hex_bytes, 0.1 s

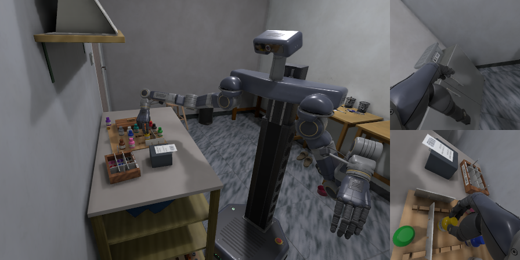R -293 610 1219, 0 100 0, -2 0 -100, 14, tips 15 31 124, 23 59 125, 6 61 125, -10 40 61, -21 40 55. L 443 508 453, -12 98 -16, 58 20 79, 96, tips 15 12 123, 21 -106 124, 4 -106 125, -13 -107 122, -28 -104 102. Base. Camera 680, 1 44 90, 100 -3 0

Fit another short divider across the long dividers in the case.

7DE8147FE800800800FFF800800800800800800800800800800800800800800800800800800800800800000800800800800800800800800800800800800800800800800800800
